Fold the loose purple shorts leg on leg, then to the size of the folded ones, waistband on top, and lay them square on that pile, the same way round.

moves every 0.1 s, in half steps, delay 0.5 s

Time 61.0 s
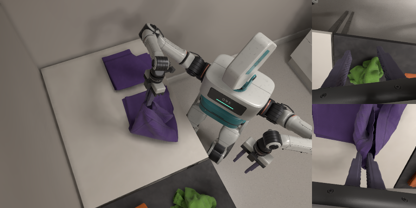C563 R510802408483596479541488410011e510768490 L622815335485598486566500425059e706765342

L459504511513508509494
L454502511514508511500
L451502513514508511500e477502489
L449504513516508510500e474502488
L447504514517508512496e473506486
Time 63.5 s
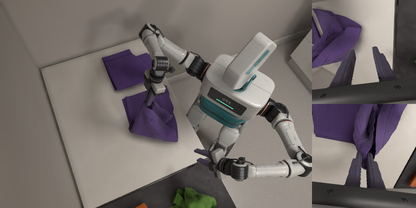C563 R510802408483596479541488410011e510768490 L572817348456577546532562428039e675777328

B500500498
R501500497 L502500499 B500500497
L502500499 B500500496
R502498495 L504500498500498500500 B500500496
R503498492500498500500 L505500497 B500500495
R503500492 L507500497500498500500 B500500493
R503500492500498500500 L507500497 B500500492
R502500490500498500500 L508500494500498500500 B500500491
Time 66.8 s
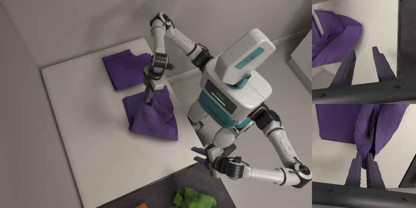C563 R509802413482596480538488408011e524757499 L568817350458577548530562427039e670781317

R512500461500490500500 L533500480500490500500 B500500475
R511500459500490500500e503490465 L533500480500490500500 B500500475
R511500457498490501500 L533500480500492500500 B500500475
R511498459498492501500 L534500479502492499500 B500500475
R511500459500490500500 L532500478500490500500 B500500476
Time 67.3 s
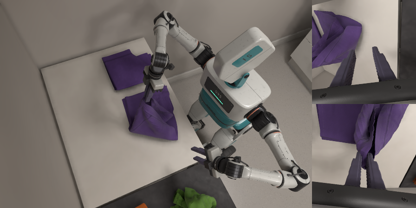C563 R509802414482596480537488408011e529755500 L568817351458577548530561427039e668786314

R511500457500490500500 L532500478500490500500 B500500476
R513498458500490500500 L533500480500490500500 B500500476
R511498459498490501500 L533500480499492498500 B500500475
R510500460498492501500 L533500480499492498500 B500500476
R511500459500490500500 L533500480500490500500 B500500476
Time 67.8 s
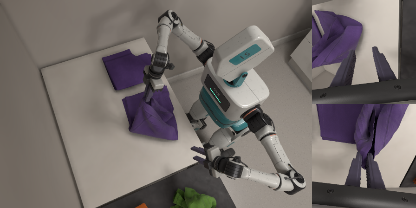C563 R509802414482596480537488408011e534754499 L567817351458577548529562427039e666792311

R511500459500490500500e504496463 L533500480500490500500 B500500476
R512500461500492500500e506494466 L532500478500490500500 B500500477
R511498462500490500500 L531500481500492500500 B500500477
R511498462498490501500 L531500481500492500500 B500500478
R511500462498492501500 L528500480500490500500 B500500478
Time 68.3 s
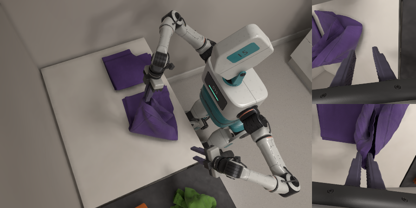C563 R508802414482596480537488408011e538754499 L567817351459577548529561427039e663797310

R511500462500492500500 L529500482499492498500 B500500478
R511500462500492500500 L529500482501492497500 B500500479
R510500464500490500500 L529500482502492499500 B500500480
R510498464500490500500 L529500482500492500500e520530508 B500500480
R510498466500492500500 L527500483500492500500 B500500481
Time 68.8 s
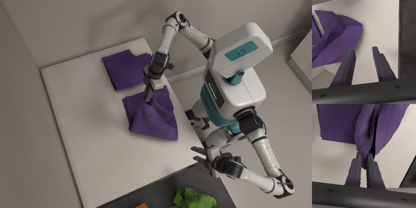C563 R509802414482596480537488408011e544754497 L568817351458577548529562427039e659805309

R509500467500494500500 L525500483500492500500 B500500482
R509500467498494501500 L525500483499492498500 B500500482
R509500469498492501500 L524500484499494498500 B500500483
R509500472500492500500 L524500486500494500500 B500500484
R509500472500494500500 L524502486500494500500 B500500485
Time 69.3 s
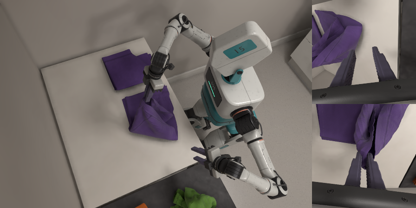C563 R509802413482596480538488408011e547754495 L568817351458577548530562427039e655811309

R507498472501494502500 L522500485500494500500 B500500485
R508500474501494502500 L518500487500494500500 B500500486
R506500475500494500500 L519500489500494500500 B500500487
R507500477500494500500 L519500489500494500500 B500500488
R506500480500494500500 L517500490500496500500 B500500489
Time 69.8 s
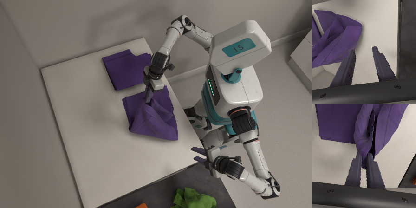C563 R509802413483596480538488408011e551756493 L569817350458577548530562427039e650818310

R506500480 L515500490500496500500 B500500490
R504498480498496501500e506498484 L515500490499496498500 B500500491
R505498482e507496486 L514500491499496498500 B500500492
R505498487500496500500 L512500492500496500500 B500500493
R505500487 L513500494 B500500494
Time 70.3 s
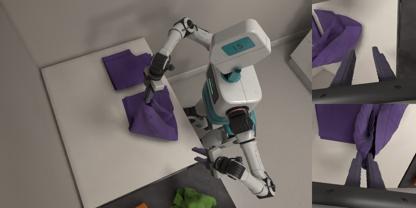C563 R509802412482596480539488409011e553757491 L569817350457577548530562427039e647822311

R505500487500498500500 L511500495500498500500 B500500495
R502500490500498500500 L508500494500498500500 B500500496
R501500493500498500500 L506500495500498500500 B500500497
R503500492500498500500 L505500496500498500500
R504500494500498500500 L504500498500498500500
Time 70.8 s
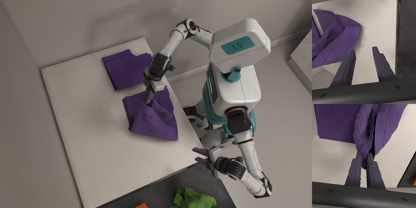C563 R509802411482596480539488409011e556757489 L570817349457577547531562428039e645824312

L504500498
R499498498
hold
hold
hold
